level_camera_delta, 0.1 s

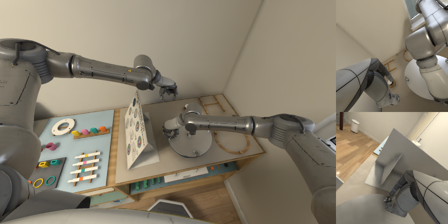R 13 659 376, 0 100 0, -100 0 3, 9, tips 16 32 134, 17 68 135, 7 47 80, -11 43 72. L 4 474 505, 0 100 0, -93 0 -35, 24, tips 14 -23 135, 17 -79 136, 7 -47 80, -11 -44 71. Base. Camera 1629, 0 76 65, 100 0 0

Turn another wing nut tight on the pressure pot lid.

R499501501500520500501t500500500i500501500m500500500r500500500 L499500501500500500499t500500500i500500500m500500500r500500500 B500500500
